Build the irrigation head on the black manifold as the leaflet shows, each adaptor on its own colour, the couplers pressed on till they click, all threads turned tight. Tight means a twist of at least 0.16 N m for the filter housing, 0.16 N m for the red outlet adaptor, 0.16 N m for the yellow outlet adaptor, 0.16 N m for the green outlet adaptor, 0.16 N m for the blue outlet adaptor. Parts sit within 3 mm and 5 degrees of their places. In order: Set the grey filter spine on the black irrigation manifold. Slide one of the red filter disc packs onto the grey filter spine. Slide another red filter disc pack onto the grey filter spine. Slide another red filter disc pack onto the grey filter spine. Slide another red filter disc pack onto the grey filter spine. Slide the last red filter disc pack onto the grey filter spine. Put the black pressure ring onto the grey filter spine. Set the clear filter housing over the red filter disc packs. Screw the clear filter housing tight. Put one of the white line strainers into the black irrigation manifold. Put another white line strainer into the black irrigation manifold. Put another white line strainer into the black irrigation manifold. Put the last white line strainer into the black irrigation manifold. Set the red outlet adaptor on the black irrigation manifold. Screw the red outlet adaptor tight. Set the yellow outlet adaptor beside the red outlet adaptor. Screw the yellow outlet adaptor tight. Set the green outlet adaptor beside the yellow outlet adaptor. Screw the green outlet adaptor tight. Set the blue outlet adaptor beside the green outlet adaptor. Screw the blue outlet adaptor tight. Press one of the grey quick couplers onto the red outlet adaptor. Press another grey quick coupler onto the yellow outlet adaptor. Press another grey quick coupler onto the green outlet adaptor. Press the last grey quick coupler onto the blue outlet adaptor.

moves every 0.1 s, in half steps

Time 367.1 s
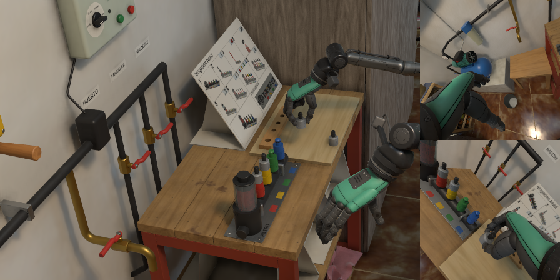C532 R537767684500600500400500507019t514529624i524563626m505561625r490541557l478541552e642741692 L544720512500600500599500515096t515512623i521394624m504394625r487393622l472396602e630690459

R417478405500498500500t504529489i498483494m500488495r500501499l500501499
R420480407t505532487i497481493m500486494r500502499
R429488418499498502500
R445498434
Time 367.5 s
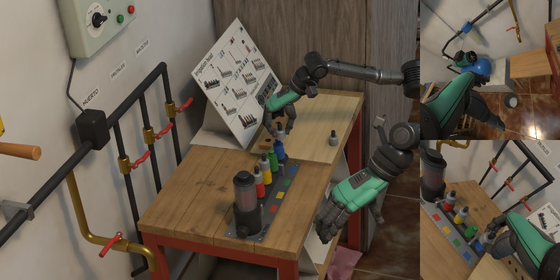C532 R521763666501600501400501506018t515529624i524563626m506561625r490543556l478542551e622742686 L544720512500600500599500515096t515512623i521394624m504394625r487393622l472396602e630690459

R466512458
R483520481
R496516494t503525491i498484495m499490495
Rt503523492i498486495m499491496
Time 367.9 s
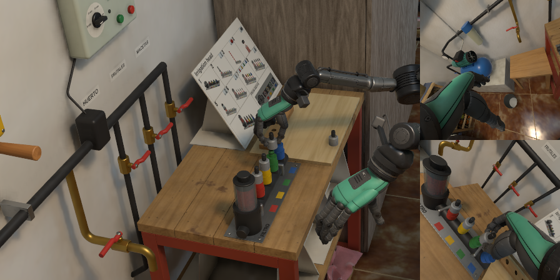C532 R516766660500600500400500506018t515529624i524563626m506561625r490543556l478542551e617743682 L544720512500600500599500515096t515512623i521394624m504394625r487393622l472396602e630690459

hold
R500500500m500491496
hold
R497504503499500504500
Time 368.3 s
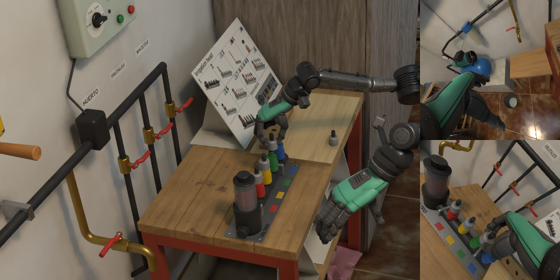C532 R516767660500600500400500506019t515529624i524564626m506561625r490543556l478542551e617743682 L544720512500600500599500515096t515512623i521394624m504394625r487393622l472396602e630690459

R495508502495500507500
R497512503
R499514502
R500518500
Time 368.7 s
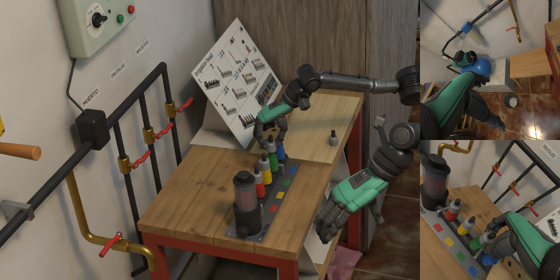C532 R515769660497600498400497506019t515529624i524564626m506561625r490543556l478542551e619744682 L544720512500600500599500515096t515512623i521394624m504394625r487393622l472396602e630690459

R500522500
R500520500
R500518500
R500518500
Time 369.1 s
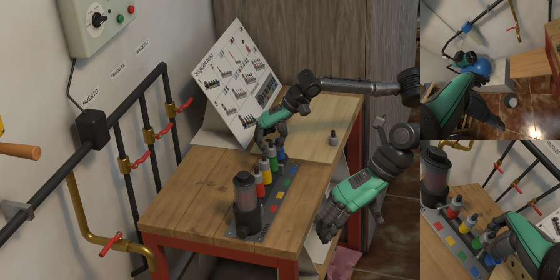C532 R515773660497600498400497506019t515529624i524564626m506561625r490543556l478542551e620745681 L544720512500600500599500515096t515512623i521394624m504394625r487393622l472396602e630690459

R500518500
R500522500t503524492i497484495m500490496
R500526500t503528490i497483494m500489495
R502528501t504531488i497482494m500488495
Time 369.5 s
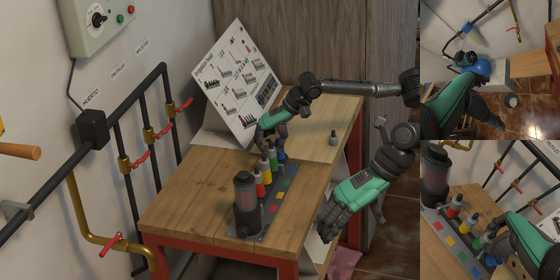C532 R515774660496600498400496506018t515529624i524563626m506561625r490543556l478542551e621745681 L544720512500600500599500515096t515512623i521394624m504394625r487393622l472396602e630690459

R500524500t505532487i497481493m500487494
R500516500t504532487m499485493
R500504500i497482493
R500496500
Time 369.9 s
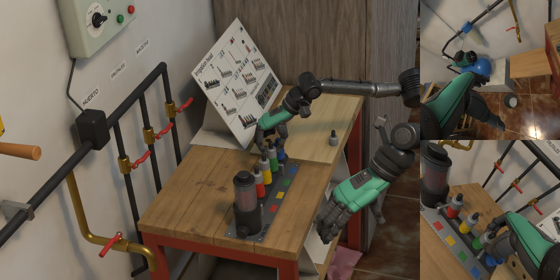C532 R515774660496600498400496506018t514529624i524563626m505561625r490543556l478542551e620745681 L544721512500600500599500515096t515512623i521394624m504394625r487393622l472396602e630690459

R502490501
R502488501
Rt504529489i498483494m500487494
Rt504532487i497481493m500486493
hold
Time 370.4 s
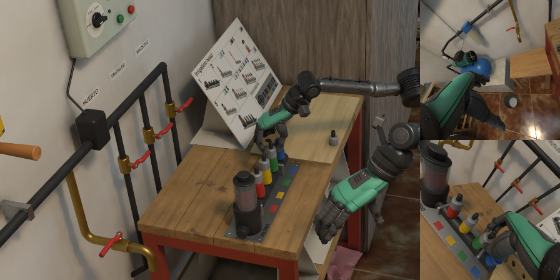C532 R515774660497600498400497506018t514529624i523564626m505561625r490543556l478542551e620745681 L543720512500600500599500515096t515512623i521394624m504394625r487393622l472396602e630690459

hold
R500494500t502517495i499490497m500492497
R500496500t501500500i501500500m500499500
Rt500499500i501501500m500501500
R502494501t500499500i500502500m500502500
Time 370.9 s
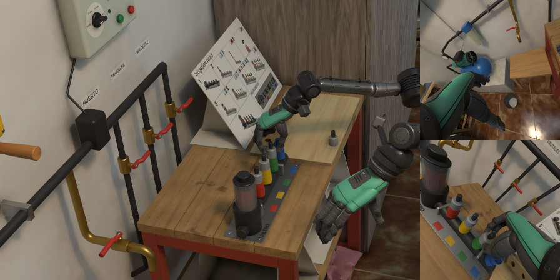C532 R515773660497600498400497506022t515526624i524565626m505562626r490543556l478542551e620745681 L544720512500600500599500515096t515512623i521394624m504394625r487393622l472396602e630690459

R503484499t500499499i500502499m500502499
R504468501t500498499i500503499m500502499
R516450510500502500500t500493500i500508500m500509500r500498504l500498503
R533442522500506500500t500494500i499507500m501509500l500499503
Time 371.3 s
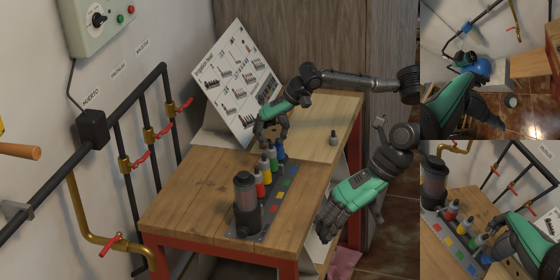C532 R516767661496600498400496507029t515524624i524569625m505566625r490543556l478542551e620744682 L544721512500600500599500515096t515512623i521394624m504394625r487393622l472396602e630690459

R563458543501514498500t500497500i499504500r500498507l501498506
R590482563499522496500m501502500r500500504l500500504e578502531
R605506575499526496500t500501500r500500504l500500503e603506527
R609518576499528496500r500500502l500500502
